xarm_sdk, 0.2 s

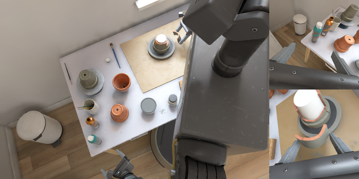R 186 -523 93, 47 46 -75, 47 -86 -22, 82. L 383 285 213, 71 -34 -61, -43 -91 0, 100. Base. Camera 161 253 1212, 18 -32 -93, -97 -23 -11
right.set_servo_cartesian([185.9, -523.4, 92.9, -163.5, -38.3, 18.3])
right.set_gripper_position(637)
left.set_servo_cartesian([383.1, 284.9, 213.3, 179.8, -52.1, -25.0])
left.set_gripper_position(773)
base.move(0.0, 0.0, 0.0)

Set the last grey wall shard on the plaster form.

right.set_servo_cartesian([226.4, -515.1, 98.1, -175.0, -45.7, 29.5])
right.set_gripper_position(563)
left.set_servo_cartesian([383.1, 285.0, 213.2, 179.8, -52.1, -25.0])
base.move(0.0, -0.1, 0.0)
